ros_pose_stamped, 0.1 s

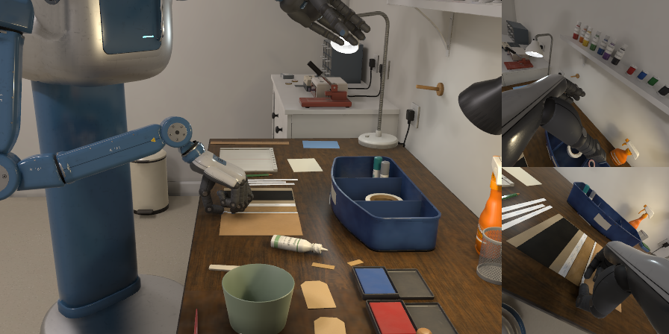R 396 116 -1, 2 1 -100, 72 69 2, 4, tips 24 47 154, 26 84 156, 9 61 105, -14 57 94, -31 55 84. L 597 369 490, 79 17 -59, 26 -96 6, 136, tips 21 15 175, 30 -148 177, 6 -149 178, -18 -150 173, -40 -147 146. Camera 1355 -804 595, -65 69 -33, 73 69 0
right_pose: {position: {x: 0.3958, y: 0.1157, z: -0.0008}, orientation: {x: 0.391, y: 0.920, z: 0.010, w: 0.006}}
right_gripper: {position: 0.0041}
right_thumb: {thumb_x: 0.0243, thumb_y: 0.0475, thumb_z: 0.1544}
right_index: {index_x: 0.0256, index_y: 0.0844, index_z: 0.1558}
right_middle: {middle_x: 0.0090, middle_y: 0.0614, middle_z: 0.1049}
right_ring: {ring_x: -0.0139, ring_y: 0.0572, ring_z: 0.0940}
right_little: {little_x: -0.0306, little_y: 0.0553, little_z: 0.0845}
left_pose: {position: {x: 0.5968, y: 0.3692, z: 0.4897}, orientation: {x: -0.882, y: -0.129, z: -0.452, w: 0.032}}
left_gripper: {position: 0.1363}
left_thumb: {thumb_x: 0.0213, thumb_y: 0.0154, thumb_z: 0.1753}
left_index: {index_x: 0.0299, index_y: -0.1484, index_z: 0.1770}
left_middle: {middle_x: 0.0056, middle_y: -0.1490, middle_z: 0.1779}
left_ring: {ring_x: -0.0178, ring_y: -0.1499, ring_z: 0.1726}
left_little: {little_x: -0.0399, little_y: -0.1470, little_z: 0.1459}

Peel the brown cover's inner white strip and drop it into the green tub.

right_pose: {position: {x: 0.3973, y: 0.1171, z: -0.0008}, orientation: {x: 0.391, y: 0.920, z: 0.009, w: 0.006}}
right_gripper: {position: 0.0040}
right_thumb: {thumb_x: 0.0242, thumb_y: 0.0483, thumb_z: 0.1545}
right_index: {index_x: 0.0250, index_y: 0.0860, index_z: 0.1565}
right_middle: {middle_x: 0.0088, middle_y: 0.0617, middle_z: 0.1046}
right_ring: {ring_x: -0.0139, ring_y: 0.0573, ring_z: 0.0939}
right_little: {little_x: -0.0304, little_y: 0.0553, little_z: 0.0846}
left_pose: {position: {x: 0.5972, y: 0.3697, z: 0.4893}, orientation: {x: -0.882, y: -0.129, z: -0.452, w: 0.032}}
